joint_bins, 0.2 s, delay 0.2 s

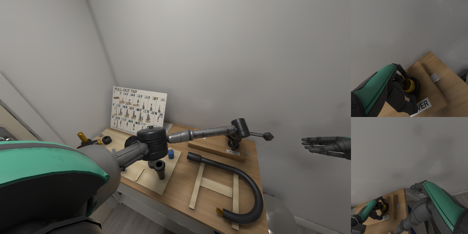R joints 48 39 -24 75 80 -67 47, 624 -204 971, -8 86 -50, 91 -15 -40, 96, tips 15 -12 123, 21 106 124, 4 106 125, -13 107 122, -28 104 102. L joints 65 14 -70 69 25 -71 64, 630 33 835, 0 0 -100, -99 -16 0, 32, tips 15 -14 111, 15 -78 111, 7 -45 63, -10 -43 56, -22 -42 51. Torso joints 270. Base. Head 32 31. Camera 119 48 1340, 67 46 -59, 53 -84 -5

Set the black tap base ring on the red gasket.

128 128 128 128 128 128 128 255 128 128 128 128 128 128 128 128 128 128 128 128 128 128 128 128 128 128 128 128 128 128 104 126 130 131 128 127 130 128 128 128 128 128 128 128 128 128 128 128 128 128 128 128
